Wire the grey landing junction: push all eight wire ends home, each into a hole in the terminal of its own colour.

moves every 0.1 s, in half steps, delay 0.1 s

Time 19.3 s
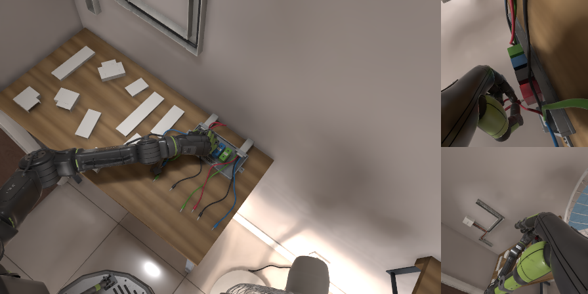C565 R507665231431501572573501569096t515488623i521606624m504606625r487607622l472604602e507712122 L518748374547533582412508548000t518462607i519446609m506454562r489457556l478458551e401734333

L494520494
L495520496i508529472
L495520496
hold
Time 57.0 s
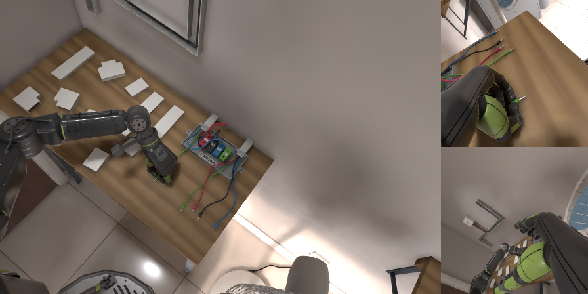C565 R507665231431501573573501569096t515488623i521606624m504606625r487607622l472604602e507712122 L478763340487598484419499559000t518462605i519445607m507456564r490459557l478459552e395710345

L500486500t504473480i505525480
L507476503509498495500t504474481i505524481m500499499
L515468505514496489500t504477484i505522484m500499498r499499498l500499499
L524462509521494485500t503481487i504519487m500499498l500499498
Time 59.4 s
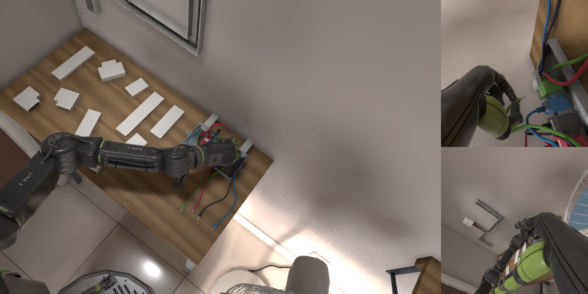C565 R507665231431501573573501569096t515488623i521606624m504606625r487607622l472604602e507712122 L533742363533547582406506534000t519460607i519445609m507455563r490457556l477458551e419718338

L502512503517496494500t503475479i506526479m500499499l501500500
L498504501510498496500t503479483i506523483m500499498r500499498l500500499
Lt502482487i504519487m500499498
Lt501486490i503516490l500500499
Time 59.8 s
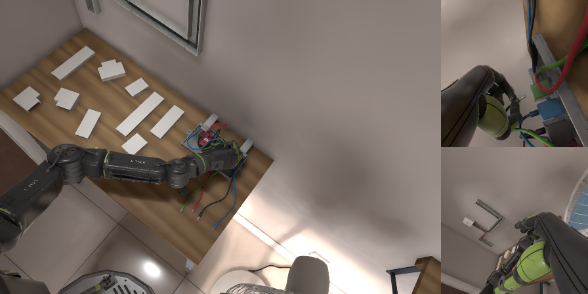C565 R507665231431501572573501569096t515488623i521606624m504606625r487607622l472604602e507713122 L535745364532534588406506532000t518460607i519445609m507454562r490457555l478458550e420725334

Lr500500501l501500500
Lm500501501l501500501
hold
L497498502
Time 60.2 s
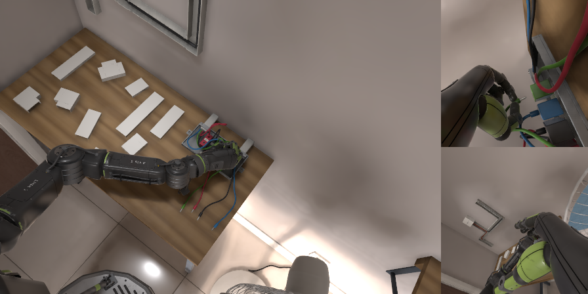C565 R507665231431501572573501569096t515488623i521606624m504606625r487607622l472604602e507713122 L534745364532534588406506532000t518461607i519445609m507454561r490456555l478458550e420725334

hold
L497498502
hold
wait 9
L497502499
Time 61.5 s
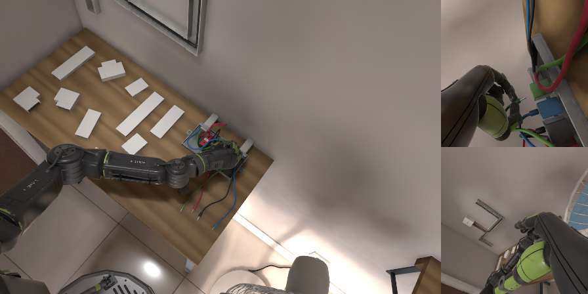C565 R507665231431501572573501569096t515488623i521606624m504606625r487607622l472604602e507713122 L534745364532534588406506532000t517461607i519445609m507455562r490456555l478458550e420725335

L494508499
L494510499
L496508500
L497508499
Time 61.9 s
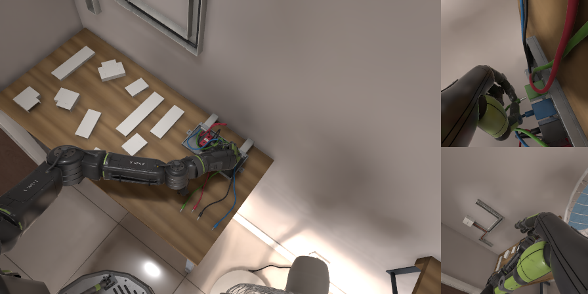C565 R507665231431501572573501569096t515488623i521606624m504606625r487607622l472604602e507713122 L534747364532534588406506532000t517461607i519445609m507455562r490456555l478458550e420726334

L497506499
L498504501
L498506501
L496506498t503483489i503517488m500500501
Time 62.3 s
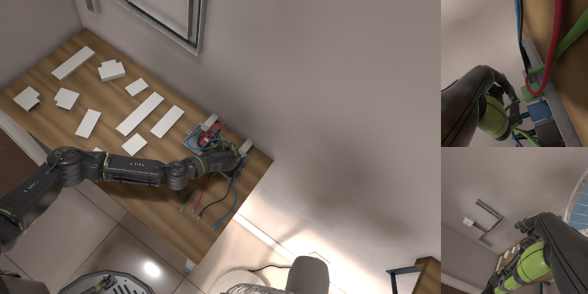C565 R507665231431501573573501569096t515488623i521606624m504606625r487607622l472604602e507713122 L534748364532534588406507532000t517461607i519445609m507455562r490456555l478458550e420727334

L495508496t504481487i504520486r500501500
L495510496t504478484i504522483
L496512493t505475481i506524480
L496514493t506473479i507526478
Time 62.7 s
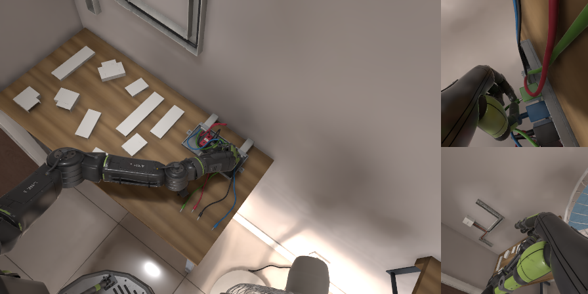C565 R507665231431501572573501569096t515488623i521606624m504606625r487607622l472604602e507712122 L534748363532534588406507532000t516461607i519445609m507455563r490457556l478458550e419727333

L496514493t506471476i507528475
L496516493t507472476
L497520495i508529474
L495518496498500501500
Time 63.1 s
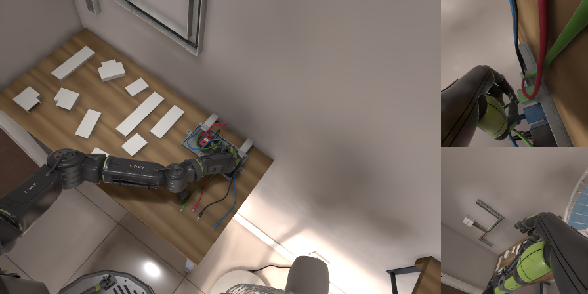C565 R507665231431501572573501569096t515488623i521606624m504606625r487607622l472604602e507712122 L533749363532533589406507532000t515459607i518444609m507455563r490457556l478458550e419728333

hold
hold
hold
L498514497t507474478i507528476m500500501r500500501l501501501
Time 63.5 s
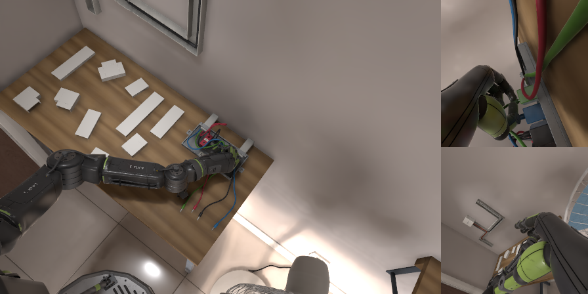C565 R507665231431501572573501569096t515488623i521606624m504606625r487607622l472604602e507712122 L533749363532533589405507532000t515459607i518444609m507455563r490457556l478458550e419729332

L496510498t505485489i504518487m500501504r500501502
L496506498t503501499i501502496m500502508r500502506l501503505
L497502499t502508500i499494499m500501506r500502509l501502508
L497498499493500504500t502509500i499494499
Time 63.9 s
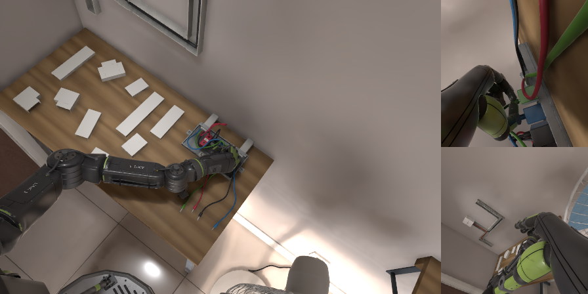C565 R507665231431501573573501569096t515488623i521606624m504606625r487607622l472604602e507712122 L533750363532534588405507532000t516461606i519443608m507457569r490459560l479460554e419728333

L498490501486502504500t501508500i499494499m500500502
L499484503478502506500t501503500i500498500m500500502
L498484504471502511500m500500502l500500501e507452524
L499484503469502510500t500499500i500501500m500500502e507448524
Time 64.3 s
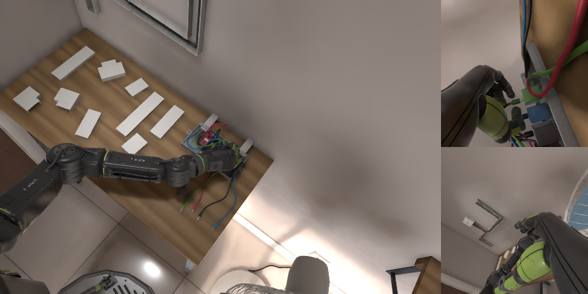C565 R507665231431501573573501569096t515488623i521606624m504606625r487607622l472604602e507712122 L534749363531546583405506532007t518469606i518437608m507457572r490459566l479461559e420725335

L501486502469504510500i500501500m500500503e509454518
L501488502467504511500
L499490503467502511500
L499494503467502511500
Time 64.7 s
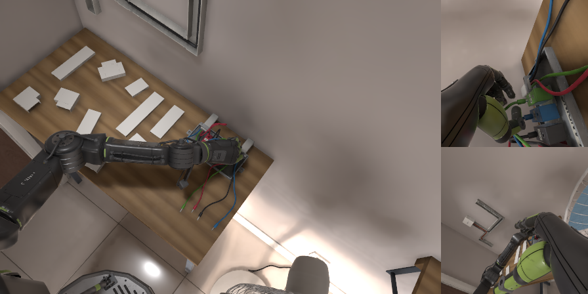C565 R507665231431501573573501569096t515488623i521606624m504606625r487607622l472604602e507712122 L534747363528567569405506532006t518468606i518438608m507457574r490459566l479461560e422714339

L501494502469504510500t500496500i501505500
L500494500469504510500
L498496501467502511500i500505500
L499496503467502511500t499498500i500505500
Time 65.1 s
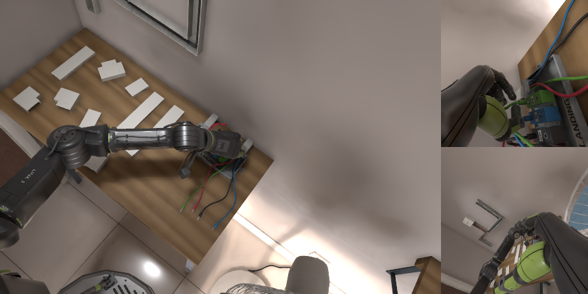C565 R507665231431501573573501569096t515488623i521606624m504606625r487607622l472604602e507713122 L534747363522584550406506532001t518465606i519442608m507457575r490459566l479461560e425708340

L501498502469504510500t499498500i500505500
L500498500472504508500i501505500
L500498500476502507500t500503500i501505499
L497504499486500504500i501505498
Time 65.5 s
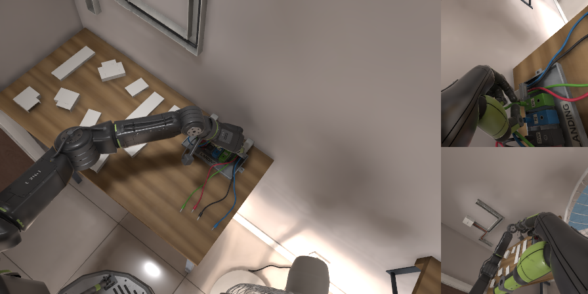C565 R507665231431501573573501569096t515488623i521606624m504606625r487607622l472604602e507713122 L534747363517594530406506533000t518464607i519447609m507457575r490459566l479461560e431706338

L497508499t500500499i500501499
L497516502t501487494i502510493m500500498r500500499l500500499
L497524502t503476486i504518486m500500497r500500497l500500497
L495532503t504472479i506523479m500500497l501500497
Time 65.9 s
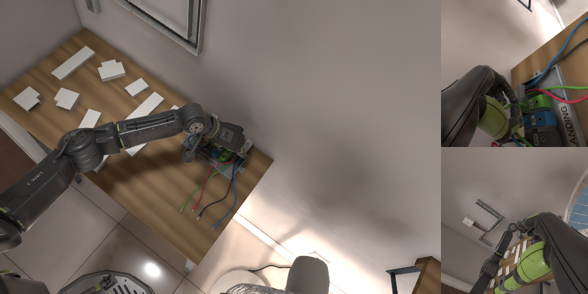C565 R507665231431501572572501569096t515488623i521606624m504606625r487607622l472604602e507713122 L534748363517595526406508532000t518464605i520450606m507457573r490459564l478461558e434706337

L496542505t504472480m500500497r500500497
L495550508i506523481m500500497r500500497l501499498
L495554510t504474482m500500497l501500498
L495550510m500500497r500500497l500500498
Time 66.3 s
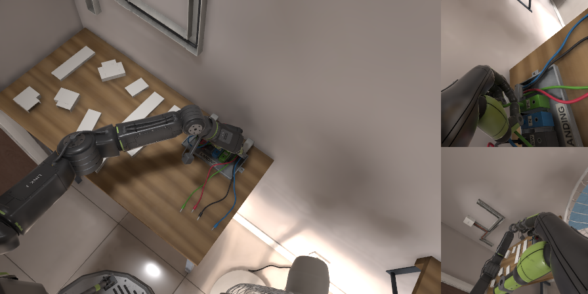C565 R506665230431501573573501569096t515488623i521606624m504606625r487607622l472604602e507712122 L534750362517595526406508532000t518462604i520450605m507457570r490459561l479460556e434707336

Lm500500497l500500498
L492546510m500500497r500499497l500500498
Lm500500497l500499498
Lm500500497r500499498l500499498
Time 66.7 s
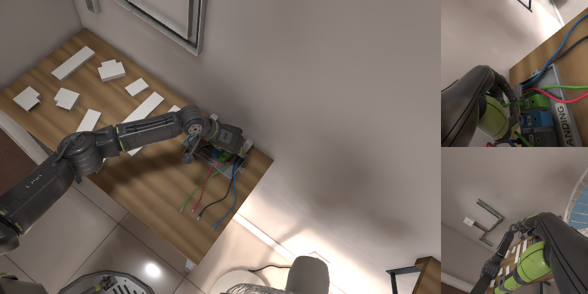C565 R506665230431501573573501569096t515488623i521606624m504606625r487607622l472604602e507712122 L534750362518595526406508533000t518462603i520450605m507456566r490459558l479460553e434707336

Lm500499498r500499498
Ll500499499
Lm500499499r499499499
Li506523483
L494538509t502481489i503516490m500500502r500500501l500500501
L494530506t500495499i500501499m499500504r500501506l500501503
L496520505t499506504i498489503m499502508l501502507
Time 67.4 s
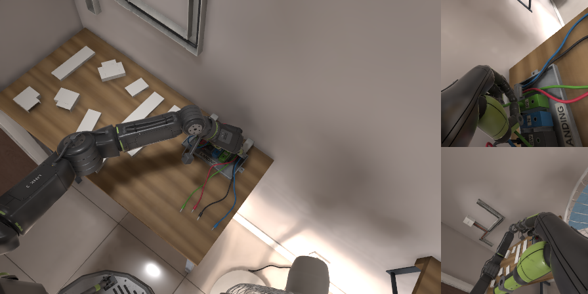C565 R506665231431501573573501569096t515488623i521606624m504606625r487607622l472604602e507712122 L534750362517595526406508533000t518462604i520449605m507455564r490458557l478459552e434707336

L497508502t499508504i498487503m500501508r500501504
L494490499t500510505i498487504r500502504
L489472490501500502500t500509504i499495501m500500502l500500502
L475458466493502504500t500506501i500501500m500500502r500500502e475480520
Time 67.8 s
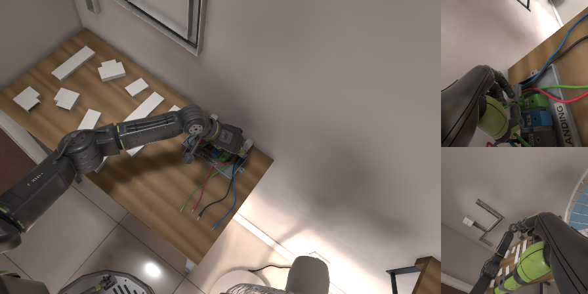C565 R507665231431501572572501569096t515488623i521606624m504606625r487607622l472604602e507712122 L534750362515595526406506532006t518468606i518436608m507457572r490460563l479461558e433707337

L459456441485504509500i500502500r500499502
L449472428477506512500t500499500
L448490424473506514500t500497499
L450508423473506517500t500496499
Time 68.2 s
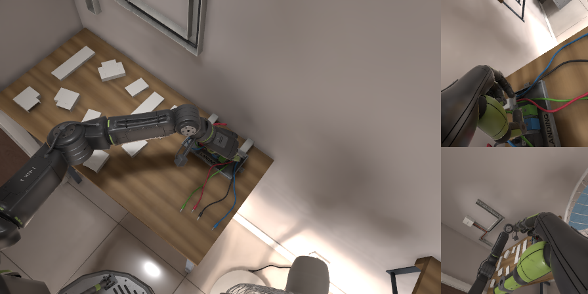C565 R507665231431501572572501569096t515488623i521606624m504606625r487607622l472604602e507713122 L527743351510598516406504534011t518473607i518437608m507457574r490460566l478461559e426704341

L450516423471508518500
L449522425473508517500
L452526426477506516500e476514503
L454538429479504515500
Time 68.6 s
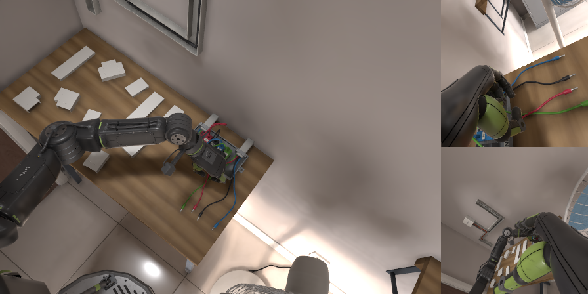C565 R507665231431501572572501569096t515488623i521606624m504606625r487607622l472604602e507713122 L515746334498600496408500539007t518469606i518437608m507457574r490460566l478461559e421707342

L458546439481504512500
L469542453488504507500
L480528472493502504500
L490514487
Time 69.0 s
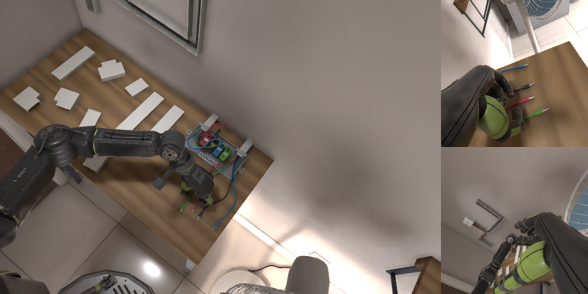C565 R507665231431501572572501569096t515488623i521606624m504606625r487607622l472604602e507713122 L507755320489598484409497542007t518469606i518437608m507457574r490460566l478461559e416712342

hold
hold
hold
L507508496499504498500t500500499i500502499
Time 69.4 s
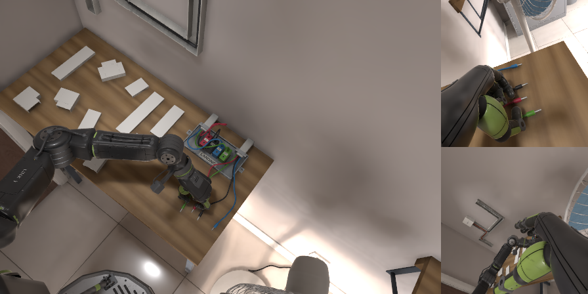C565 R507665231431501573573501569096t515488623i521606624m504606625r487607622l472604602e507712122 L506757318488598482409497542007t518469606i518437608m507457574r490460566l478461559e415713342

L515518493497508495500t500496498i501506497m500500498r500500498l501500499
L513522494497508495500t500499499i500503499m499500500r500500499l501500500
L510518496499506494500t501494498i501506498m500500498r500500498l500500499
L503516498500504496500t500501502i500498502m500500501r500500501l500500501
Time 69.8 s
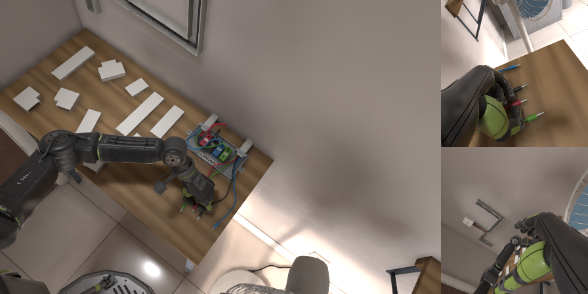C565 R507665231431501573573501569096t515488623i521606624m504606625r487607622l472604602e507712122 L509761317491598481412501547002t518466605i518441606m506457573r490460565l479460559e418716340

L500514500
Li499496502
L496504500500500500500t499502501i499496501
Lt499497500i500503501
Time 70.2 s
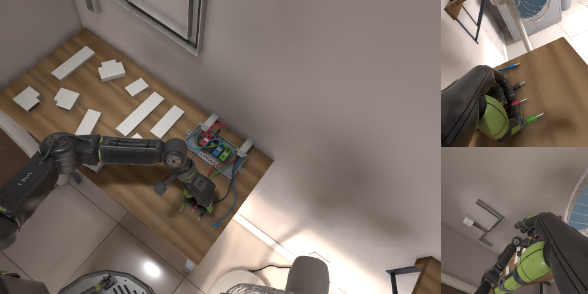C565 R507665231431501572572501569096t515488623i521606624m504606625r487607622l472604602e507712122 L509763317492598481412502548003t518466606i518440607m506457574r490460566l479461560e418717339

Lt499496501
Li500504500
Lt500497500i501505500
Li501505500
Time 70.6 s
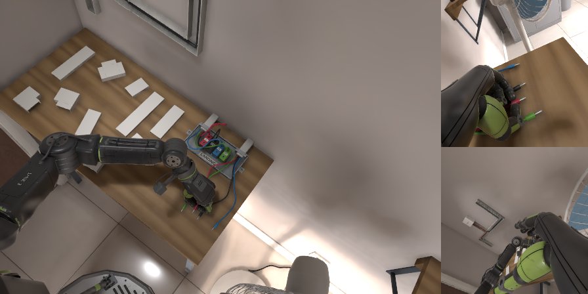C565 R507665231431501572573501569096t515488623i521606624m504606625r487607622l472604602e507712122 L509763317492598481412502548000t518463607i518442608m506457574r490460566l479461560e418717339

Lt500502499i500501499
Lt500496497i501506496m500500499r500500499l500500499
Lt501490494i502510494m500500497r500500497l500500497
Lt501486493i502513493
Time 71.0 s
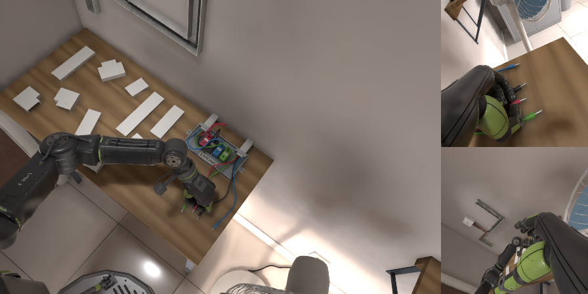C565 R507665231431501573573501569096t515488623i521606624m504606625r487607622l472604602e507712122 L509763317492598481412502548000t518463606i519445607m506457573r490460565l479460559e418717339

L496504500t501487493m500500497r500500497l501499497
Lm500500497r500500497
Lm500500497l501499498
Lt502487493i501513492m500500497r500500497l500500498
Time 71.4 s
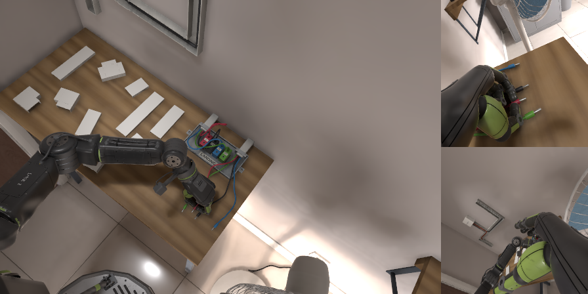C565 R507665231431501572573501569096t515488623i521606624m504606625r487607622l472604602e507712122 L509763317492598481412502547000t518462605i520446608m506457569r490460561l479460555e418717339

Lm500500497l500500498
Lm500500497r500499497l500500498
L497500502t503479486i504520485l500499498
L497492502t505473480i506525479m500499498
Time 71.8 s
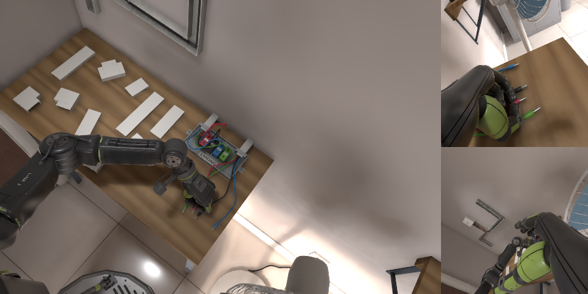C565 R507665231431501573573501569096t515488623i521606624m504606625r487607622l472604602e507712122 L509763316492598481412502548000t518462606i519446608m506457565r490459558l479459553e418717339

L498482508506500499500t505472479i506525478r500499499l500499499
L499470514514498492500m500499498
L500462523520498487500t504476482i506524480m500499498r500499498l500499499
L498456532528498485500t503479486i505521484m500499497l500499498
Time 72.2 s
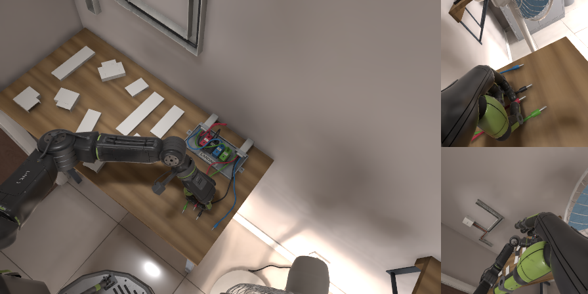C565 R507665231431501572573501569096t515488623i521606624m504606625r487607622l472604602e507712122 L509758319495599488412502547000t518461606i519445608m506455563r490458557l478458552e417715340

L501458539532498483500t502483489i504518488r499499498
L501466544532498480500t501486492i503515491
L502472548532498480500i503515490m500500501r499499500e474482511
L501474551533498482500e476480510
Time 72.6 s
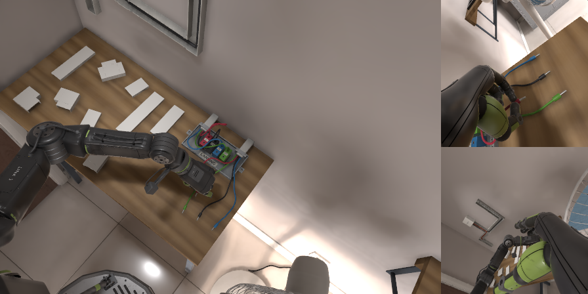C565 R507665231431501572572501569096t515488623i521606624m504606625r487607622l472604602e507713122 L511751329509599511412503547000t518462606i519445609m507455561r490457555l478457550e412711343

L502478553533498482500
L503480555532498480500m500500501l500501501
L502480557532498480500
L502480560533498482500
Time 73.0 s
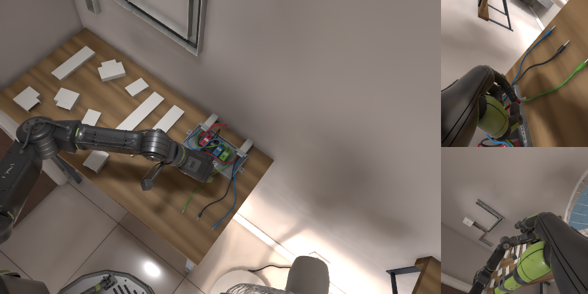C565 R507665231431501572573501569096t515488623i521606624m504606625r487607622l472604602e507712122 L512746342522591536411504546000t518462606i519445609m506455562r489457555l478458550e407708345

L502484560532498483500
L502490557531498481500
L502492557532498480500
L501494556533498482500
